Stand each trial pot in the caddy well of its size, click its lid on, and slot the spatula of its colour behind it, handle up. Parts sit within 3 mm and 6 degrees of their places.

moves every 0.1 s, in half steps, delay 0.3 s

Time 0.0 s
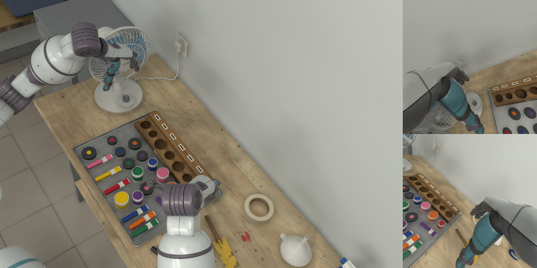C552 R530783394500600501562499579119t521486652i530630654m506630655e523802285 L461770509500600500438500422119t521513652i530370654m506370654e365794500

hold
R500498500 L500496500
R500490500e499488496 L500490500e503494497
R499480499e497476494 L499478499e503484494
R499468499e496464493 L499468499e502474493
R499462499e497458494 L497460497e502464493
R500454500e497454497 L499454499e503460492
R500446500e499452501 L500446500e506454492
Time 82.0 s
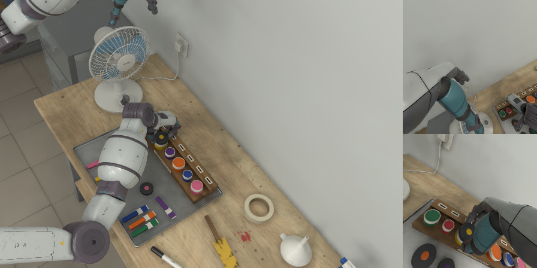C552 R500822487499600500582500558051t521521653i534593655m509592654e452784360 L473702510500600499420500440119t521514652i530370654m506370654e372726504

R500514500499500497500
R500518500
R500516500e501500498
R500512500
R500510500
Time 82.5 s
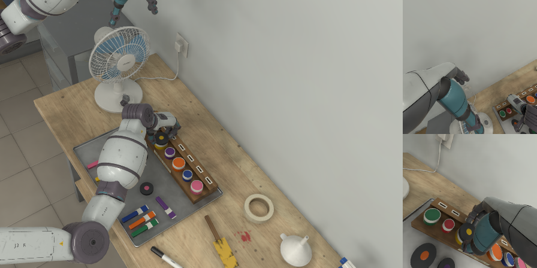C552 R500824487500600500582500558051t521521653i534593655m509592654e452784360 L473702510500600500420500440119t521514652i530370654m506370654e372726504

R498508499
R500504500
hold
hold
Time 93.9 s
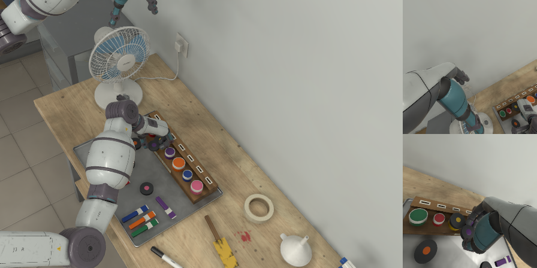C552 R495820475500600500597501523038t521526654i534585655m509584654e450789356 L473702510500600499420500440119t521514652i530370654m506370654e372726504

R537504497503468499500e518482474
R532510498502478501500
R526512499502486501500
R514512499
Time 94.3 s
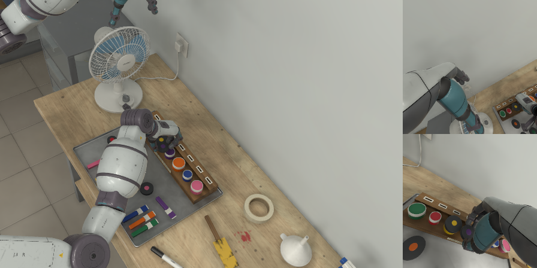C552 R504820475500600499587501549038t521526654i534585655m509584654e454785350 L473702510500600499420500440119t521514652i530370654m506370654e372726504

R507508500
hold
Rt500508499i500496500m500497499
hold
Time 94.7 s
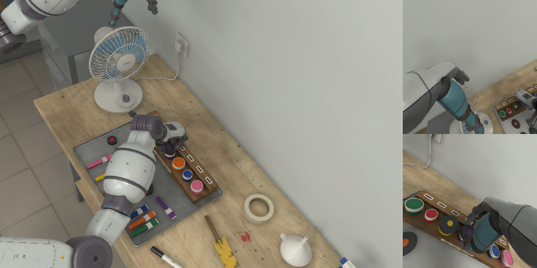C552 R509822474499600500581501559038t521526654i534585655m509584654e455783348 L473702510500600499420500440119t521514652i530370654m506370654e372726504

hold
hold
R503506499499500502500
R504512500
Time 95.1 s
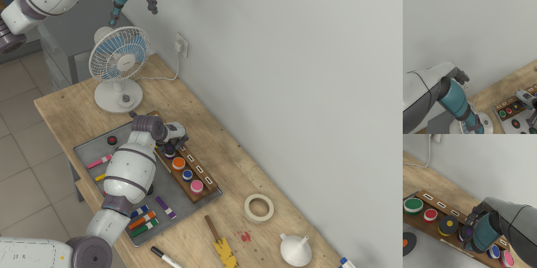C552 R509822474500600500581500558038t521527654i534585655m509584654e455783348 L473702510500600499420500440119t521514652i530370654m506370654e372726504

R504516500497500501500
R502516501
R502512501
R500512500
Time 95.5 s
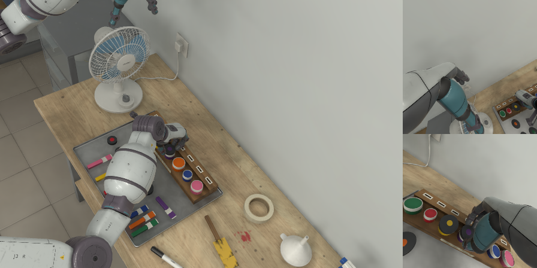C552 R510823474499600500581501558038t521527654i534585655m509584654e455783349 L473702510500600499420500440119t521514652i530370654m506370654e372726504

hold
hold
hold
hold
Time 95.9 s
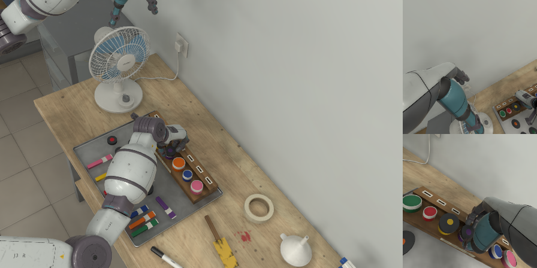C552 R510826474499600499581502558038t521527654i534585655m509584654e455784349 L473702510500600499420500440119t521514652i530370654m506370654e372726504

R499504502t501510498i499495499m500496499
R500506500t502516497i499492498m500493498
R500510500t502521495i498489497m500491497
R500514500
R500518500t502522495i498489497m500490497
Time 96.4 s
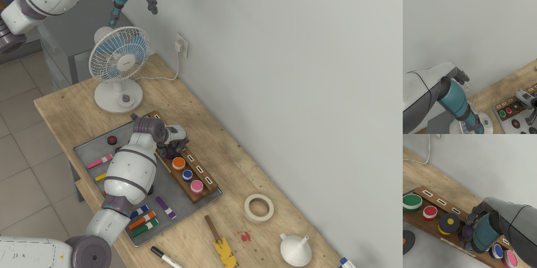C552 R510826474499600499581502558038t521527654i534585655m509584654e455784349 L473702510500600499420500440119t521514652i530370654m506370654e372726504

R500522500t503521495
hold
hold
R500508500
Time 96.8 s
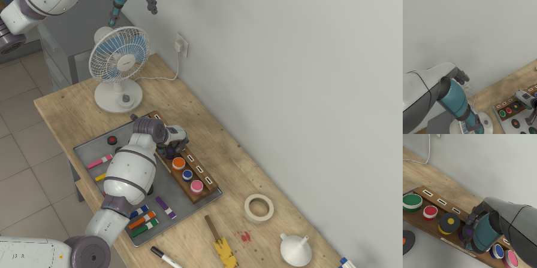C552 R510827474499600499581501558036t521527653i534585655m509584654e454784349 L473702510500600500420500440119t521514652i530370654m506370654e371726504

R500498500
R500492500
R500486500
hold
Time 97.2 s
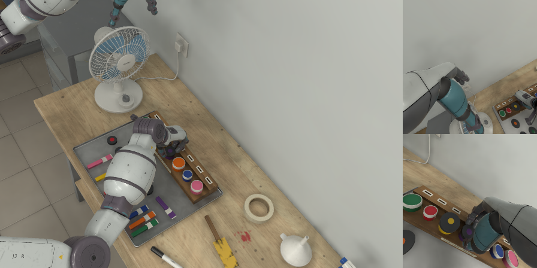C552 R510827474499600499581501558036t521527653i534585655m509584654e454785349 L473703510500600499420500440119t521514652i530370654m506370654e371726504

hold
hold
hold
hold
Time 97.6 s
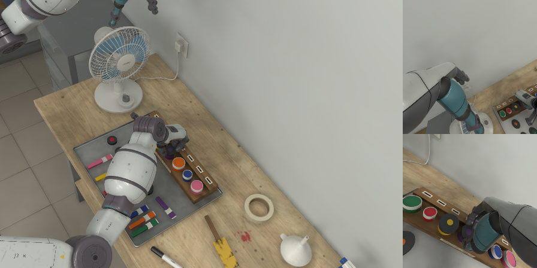C552 R510825474499600499581501558036t521527653i534585655m509583654e455784349 L473702510500600500420500440119t521514652i530370654m506370654e372726504

Rt501521495i499488497
hold
Rt501520496i498489498m499492497
R498506499t501518497i498490498
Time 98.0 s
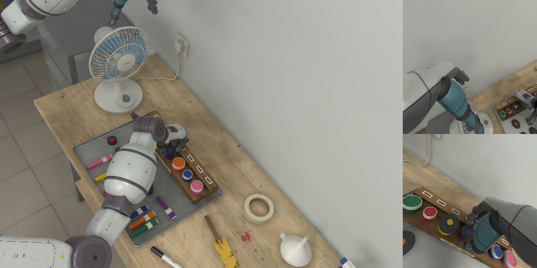C552 R510825474499600499581502558036t521527653i534585655m509583654e455784349 L473702510500600500420500440119t521514652i530370654m506370654e372726504

R500514500t501516497i498491498m500493498
R500514500m500494498
Rt501515497i499492498
hold
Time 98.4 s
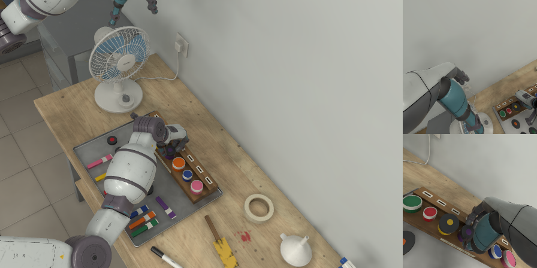C552 R510826474499600499581502558036t521527653i534584655m508583654e455784349 L473702510500600500420500440119t521514652i530370654m506370654e372726504

Rt501514497
hold
Rt500507499i499496499m500497499
Rt500501500i500501500m500500501
Rt500499500m500501500
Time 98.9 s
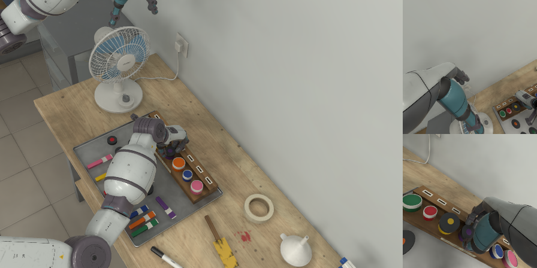C552 R510827474499600499581502558037t521527653i534584655m509583654e454785349 L473702510500600500420500440119t521514652i530370654m506370654e372726504

Ri500501500
Rt500499500m500501499
Rt500499500i500501500m500501500
Rt500495500i500505500m500505500
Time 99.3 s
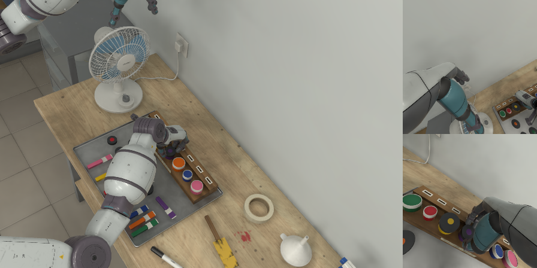C552 R510827474499600499581502558040t520525653i534586655m509585655e454785349 L473702510500600499420500440119t521514652i530370654m506370654e372726504

Rt501494500i499509499m500509500
Rt501497500i499507500m500509500
Rt501501500i499503500m500504500
hold
Ri500499500
R500490500
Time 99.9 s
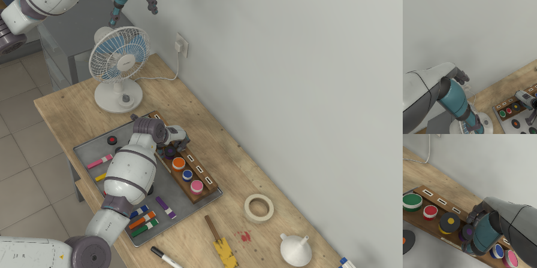C552 R510827474499600499581502558053t521520653i534594655m509593654e454785349 L473702510500600499420500440119t521514652i530370654m506370654e372726504

R500474500
R491466499500496500500
R473472495500488500500e510492480
R453484488500480500500e507500465
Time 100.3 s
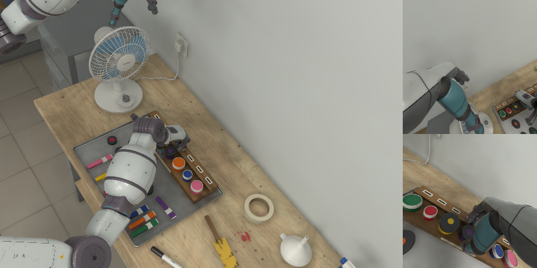C552 R510826474499600499581502558051t521522653i534594655m509594654e454785349 L473702510500600499420500440119t521514652i530370654m506370654e372726504

R438490483502472501500e505506456
R427496481501466503500
R424500482499464502500
R423502484499464502500
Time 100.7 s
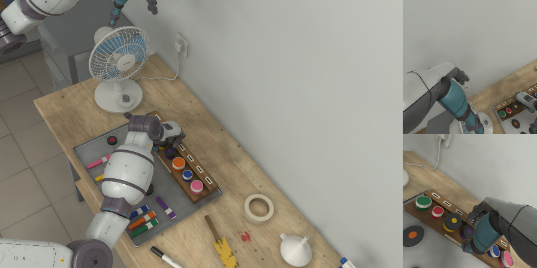C552 R504821473500600499575501566051t521522653i534594655m509594654e456783346 L473702510500600499420500440119t521514652i530370654m506370654e372726504

R423504484501466503500
R424510482501466503500
R427518481502464501500
R435532484502464501500
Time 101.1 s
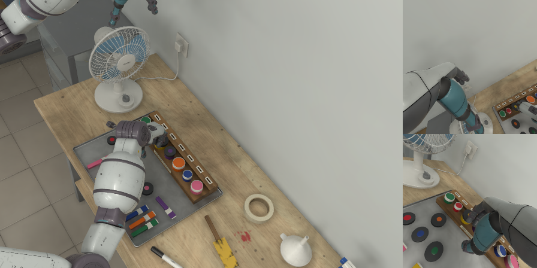C552 R491820470500600499559501580051t521522653i534594655m509594654e456785337 L473702510500600499420500440119t521514652i530370654m506370654e372726504

R446544486501466503500
R461548490499474502500e495506481
R479544496499482502500
R493532500
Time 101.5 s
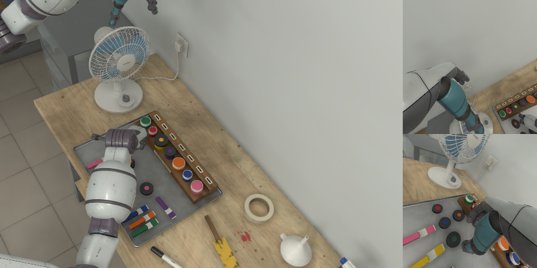C552 R476823467501600500538500592051t521522653i534594655m509594654e455788329 L473702510500600499420500440119t521514652i530370654m506370654e372726504

R498520499501496503500
R498508499
hold
hold
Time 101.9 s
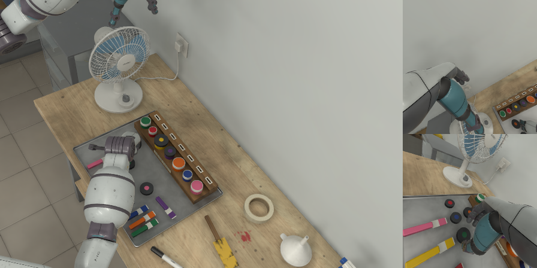C552 R471832466500600500525500597051t521522653i534594655m509594654e454789327 L473702510500600499420500440119t521514652i530370654m506370654e372726504

hold
hold
R500518500
R501534498
R499542497
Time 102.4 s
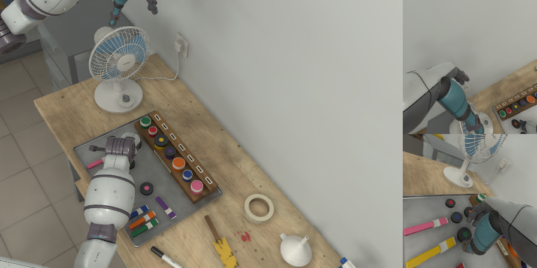C552 R470833466499600500525500597051t521522653i534594655m509594654e453789326 L473702510500600500420500440119t521514652i530370654m506370654e372726504

R500530500
hold
R500506500
hold
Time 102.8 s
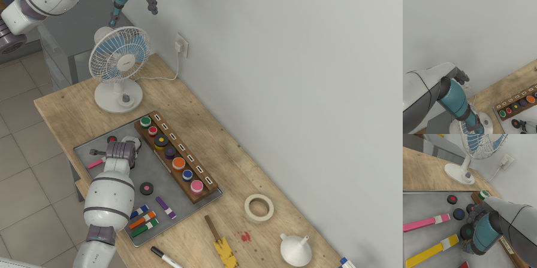C552 R470839465499600500525500597051t521522653i534594655m509594654e452791326 L473702510500600499420500440119t521514652i530370654m506370654e372726504

hold
Rt500502500i500498500m500499500
Rt500505500i500494500m500495500
hold
Rt500505500m500495500
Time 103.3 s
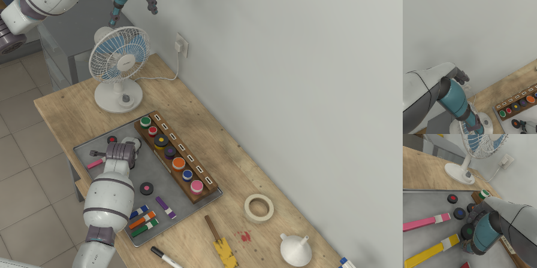C552 R470840465499600500525500597051t521522653i533594655m509594654e451792326 L473702510500600499420500440119t521514652i530370654m506370654e371726504

Rt500505500i500493499m500495500
Rt500500499i500493500m501500500
Ri500494500
Rt500504499i500499499m500498499
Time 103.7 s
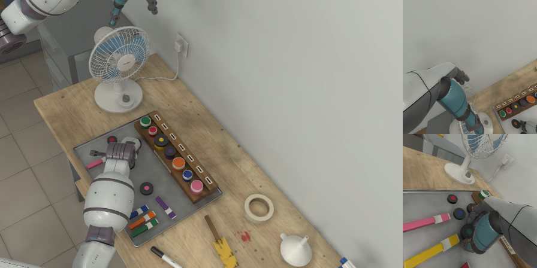C552 R470840466499600501525500597044t521525654i534591655m509589655e451792326 L473702510500600499420500440119t521514652i530370654m506370654e371726504

Rt501509499i499498499m500496499
hold
R500502500
R500490500t501507499
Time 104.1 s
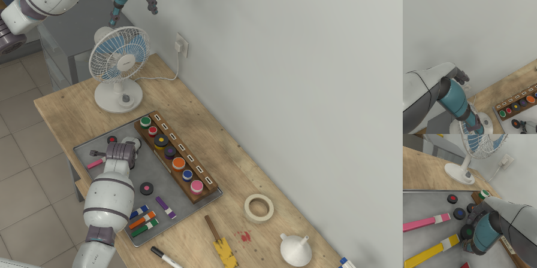C552 R470840466499600501525500597043t521524653i534588655m509589654e451792326 L473702510500600499420500440119t521514652i530370654m506370654e372726504

R501472503500502500500
R504448509500510500500
R506434520498518499500
R509432538498526499500
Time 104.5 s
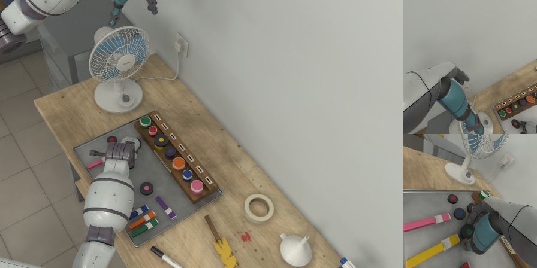C552 R470839465499600500525500597042t522526653i533589655m509589654e452792326 L473702510500600499420500440119t521514652i530370654m506370654e372726504

R512440557500532500500
R517454571500536500500
R521468581498536499500e496490596
R522482586498536499500e490488601
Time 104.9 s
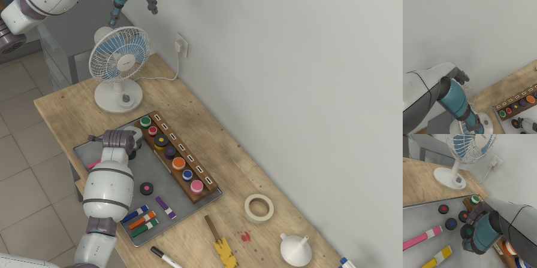C552 R472826470499600500538500593042t522526653i533589655m509589654e453790331 L473702510500600500420500440119t521514652i530370654m506370654e372726504

R525490590499536497500e483488605
R525498590499536497500e475490607
R523502589499536497500e471486606
R520506582501534498500e470484599
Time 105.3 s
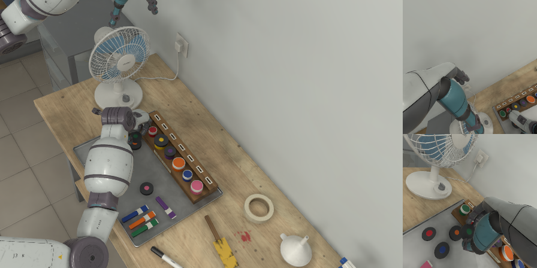C552 R476820487498600500560501580042t522526653i533589655m509589654e452788349 L473702510500600500420500440119t521514652i530370654m506370654e372726504

R520506575502530497500t499506499
R516512554500520496500
R510512537500510496500
R506508518
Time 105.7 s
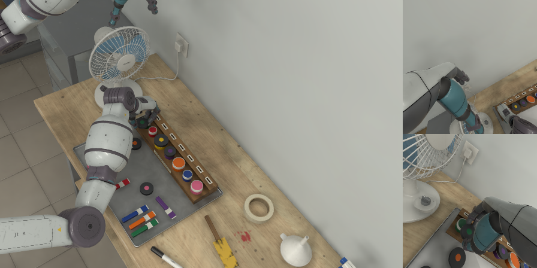C552 R481820504498600500577502564042t522526653i533589655m509589654e447785371 L473702510500600500420500440119t521514652i530370654m506370654e372726504

R501506505
hold
hold
R500502500
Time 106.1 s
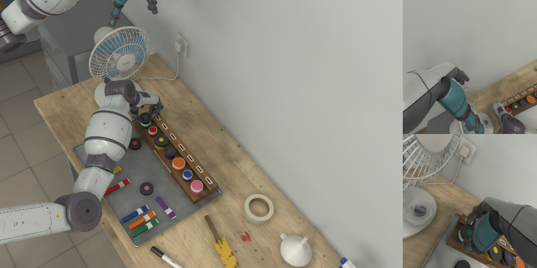C552 R483822511499600500581501558042t521526653i533589655m509589654e443782381 L473702510500600499420500440119t521514652i530370654m506370654e372726504

hold
hold
R502506501502500501500
R503512499
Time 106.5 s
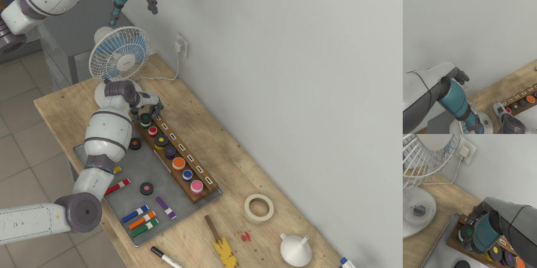C552 R483822510500600500581500558042t521526653i533589655m509589654e443783380 L473702510500600500420500440119t521514652i530370654m506370654e372726504

R501516498
R501516498
R500514500
R500512500
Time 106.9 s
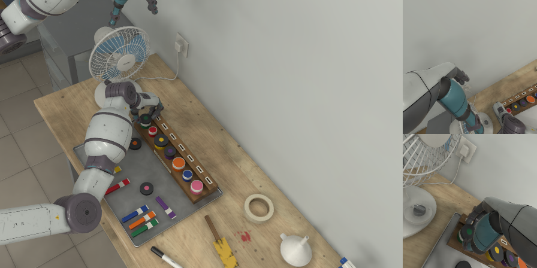C552 R483823510499600501581500558042t521526653i533589655m509589654e443783380 L473702510500600499420500440119t521514652i530370654m506370654e372726504

hold
R500502500
hold
hold
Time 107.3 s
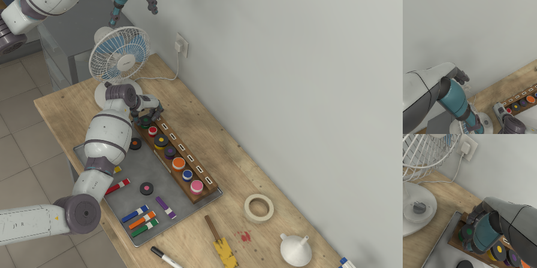C552 R483826510499600501581500558042t521526653i533589655m509589654e443784380 L473702510500600499420500440119t521514652i530370654m506370654e372726504

R500504500t501508499i500496499m500496499
R500506500t502514498i500493499m499493498
R500510500t502519496i499490498m499490497
R500514500
R500518500t502519496
R500520500
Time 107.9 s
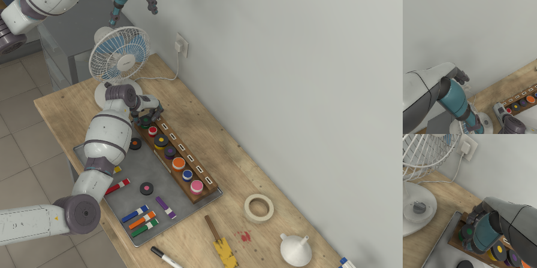C552 R483827510499600501581500558040t521527653i534588655m509588654e442784380 L473702510500600499420500440119t521514652i530370654m506370654e372726504

R500520500
hold
R501508498
R500498500
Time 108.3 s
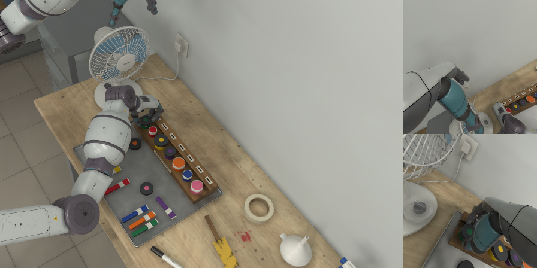C552 R483827510500600501581499558039t521527653i534588654m508587654e442785380 L473702510500600500420500440119t521514652i530370654m506370654e372726504

R502492501
R500488500
R500488500
R500490500
hold
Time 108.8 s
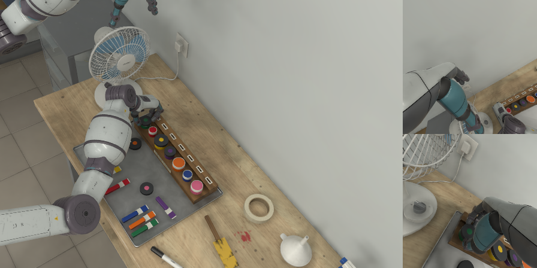C552 R483827510499600501581500558040t521527653i534588654m508587654e442785380 L473703510500600499420499440119t521514652i530370654m506370654e372727504

hold
hold
hold
hold
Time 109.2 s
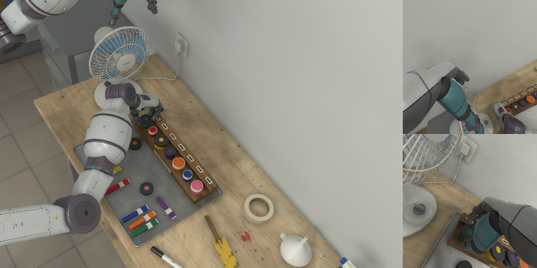C552 R483825510499600501581500558040t521527653i534588655m508587654e443784380 L473702510500600500420500440119t521514652i530370654m506370654e372726504

R498508499t501517497i499491498m500492498
R498516499t501515497i499492498m500493498
R500516500t501514498i499493499
Rt501513498m501494498
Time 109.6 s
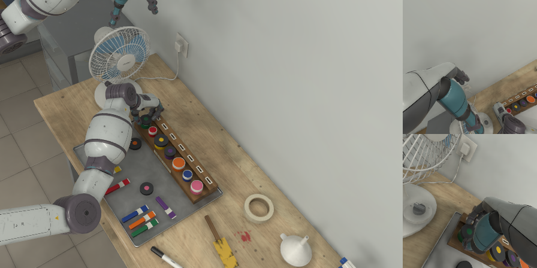C552 R483825511499600501581500558040t521527653i534588655m508587654e443784380 L473702510500600499420500440119t521514652i530370654m506370654e372726504

R500504500t501512498i499494499
hold
Ri499495499m500495499
Rt500506499i500497499m500497499
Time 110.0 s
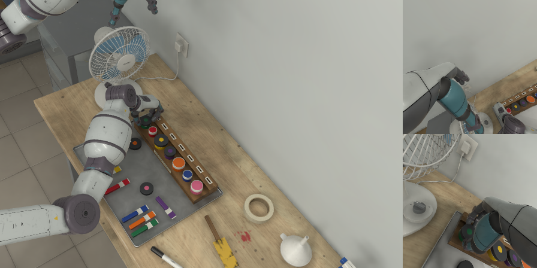C552 R483827510499600501581500558040t521527653i534587655m509587654e442785380 L473702510500600500420500440119t521514652i530370654m506370654e372726504

Rt499500500i500500501m499500500
Rt500499500i500501500m500501500
hold
Rt500499500i500501500m500501500
R500502500t500499500i500501500m500501500
Rt500497500i500503500m500503500
hold
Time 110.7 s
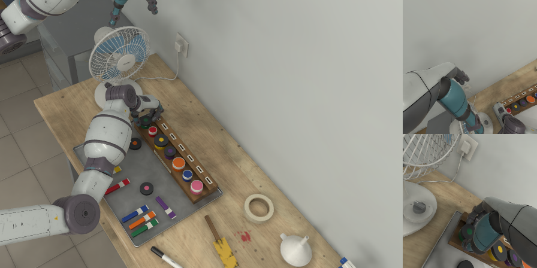C552 R483827510499600501581500558044t521525653i534589655m509589654e442785380 L473702510500600499420500440119t521514652i530370654m506370654e372726504

Rt500499500m500501500
hold
R500492500m500501500
R500476500t501501500m500501500e510488499
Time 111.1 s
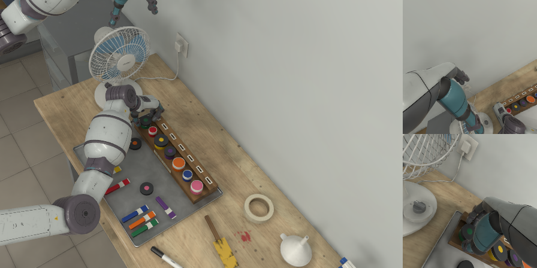C552 R483827510499600501581500558049t521522653i534592655m509592654e442785380 L473702510500600500420500440119t521514652i530370654m506370654e372726504

R490462494e513488494
R471458482e510498483
R441470466e504518470
R416480454e500532458
R402494445e493540454
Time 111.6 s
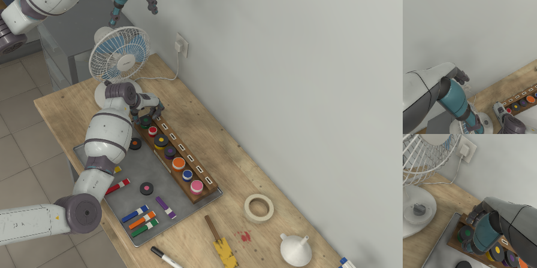C552 R483823510500600501581500558049t521523653i534592655m509592654e444783380 L473702510500600499420500440119t521514652i530370654m506370654e372726504

R399508443e489542453
R407528448
R421554457
R443566470496500502500
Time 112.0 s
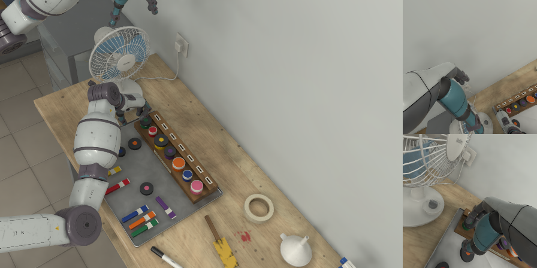C552 R468818502500600502581499558048t521523653i534592655m509593654e444789371 L473702510500600499420500440119t521514652i530370654m506370654e372726504

R470562484
R490542494
R497526498
R498512499
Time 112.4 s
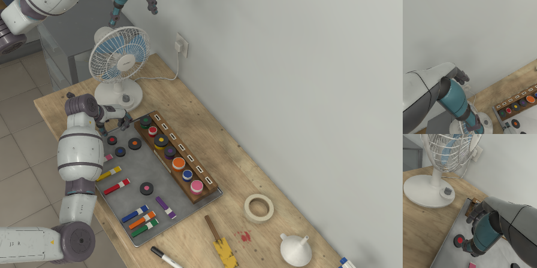C552 R452827493500600501581499558048t521523653i534592655m509593654e439798363 L473702510500600499420500440119t521514652i530370654m506370654e372726504

hold
hold
R500520500t500502500i500498500m500499500e502500497
R501538498t500501500i500499500m500500501
